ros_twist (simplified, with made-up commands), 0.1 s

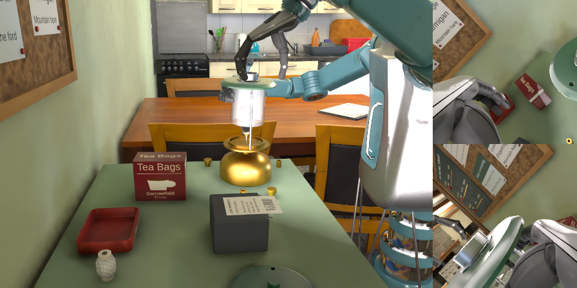R 470 -31 246, -68 73 -1, 73 68 0, 89, tips 13 -5 125, 23 100 126, 6 99 125. L 409 133 328, 0 -1 -100, -97 -25 0, 68, tips 15 -5 124, 24 -88 126, 6 -89 125. Base. Camera 312 959 441, 23 -92 -32, -97 -24 0

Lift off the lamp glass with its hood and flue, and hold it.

right_twist: {linear: {x: 0.000, y: 0.001, z: 0.194}, angular: {x: 0.00, y: 0.00, z: 0.00}}
right_gripper: {position: 0.075}
right_thumb: {thumb_x: 0.000, thumb_y: 0.000, thumb_z: 0.000}
right_index: {index_x: 0.000, index_y: 0.000, index_z: 0.000}
right_middle: {middle_x: 0.000, middle_y: 0.000, middle_z: 0.000}
left_twist: {linear: {x: 0.000, y: 0.000, z: 0.000}, angular: {x: 0.00, y: 0.00, z: 0.00}}
left_gripper: {position: 0.069}
left_thumb: {thumb_x: 0.000, thumb_y: 0.000, thumb_z: 0.000}
left_index: {index_x: 0.000, index_y: 0.000, index_z: 0.000}
left_middle: {middle_x: 0.000, middle_y: 0.000, middle_z: 0.000}
cmd_vel: {linear: {x: 0.000, y: 0.000}, angular: {z: 0.00}}
